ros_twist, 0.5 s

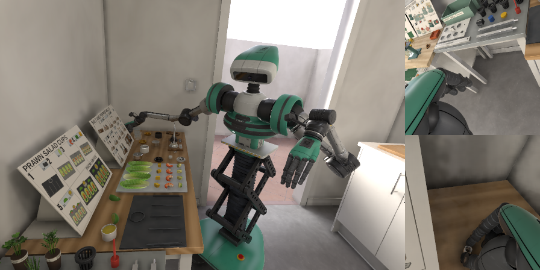R 307 -844 807, 38 5 -93, 15 -99 0, 2, tips 15 34 125, 16 58 126, 7 44 74, -10 40 66, -21 39 59. L 371 386 1064, 0 0 -100, -100 0 0, 96, tips 15 12 123, 21 -106 124, 4 -106 125, -13 -107 122, -28 -104 102. Base. Camera 1052 570 1397, -71 -62 -33, -68 73 10

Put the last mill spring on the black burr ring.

right_twist: {linear: {x: -0.009, y: 0.009, z: 0.051}, angular: {x: 0.00, y: 0.00, z: 0.02}}
right_gripper: {position: 0.000}
right_thumb: {thumb_x: 0.002, thumb_y: 0.011, thumb_z: -0.004}
right_index: {index_x: 0.001, index_y: -0.010, index_z: -0.003}
right_middle: {middle_x: 0.000, middle_y: 0.000, middle_z: -0.009}
right_ring: {ring_x: 0.000, ring_y: 0.000, ring_z: -0.008}
right_little: {little_x: 0.000, little_y: 0.000, little_z: -0.007}
left_twist: {linear: {x: 0.000, y: 0.000, z: 0.000}, angular: {x: 0.00, y: 0.00, z: 0.00}}
left_gripper: {position: 0.096}
left_thumb: {thumb_x: 0.000, thumb_y: 0.000, thumb_z: 0.000}
left_index: {index_x: 0.000, index_y: 0.000, index_z: 0.000}
left_middle: {middle_x: 0.000, middle_y: 0.000, middle_z: 0.000}
left_ring: {ring_x: 0.000, ring_y: 0.000, ring_z: 0.000}
left_little: {little_x: 0.000, little_y: 0.000, little_z: 0.000}
cmd_vel: {linear: {x: 0.000, y: 0.000}, angular: {z: 0.000}}
